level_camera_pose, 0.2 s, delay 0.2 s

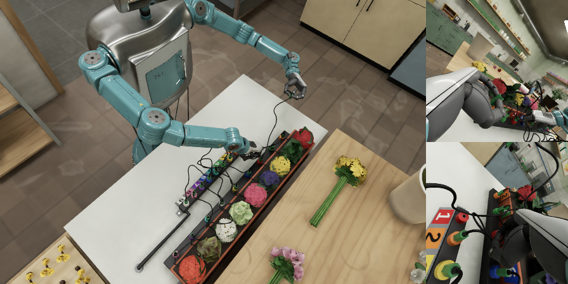R 215 1027 511, 6 99 -15, 94 0 35, 0, tips 18 38 107, 19 50 108, 6 44 68. L 391 920 764, -60 10 -79, -80 1 60, 1, tips 17 -35 107, 19 -57 109, 6 -45 63. Base. Camera 1945, 5 87 50, 100 -5 0
R554757378506599485594500535000t500500500i500500500m500500500 L598730441440510421420501560001t500500500i500500500m500500500 B500500500

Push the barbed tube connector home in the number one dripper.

R553757375506598484594500534000t502518488i504483487m500500495 L598730441440510421420501560000t502482489i503517488
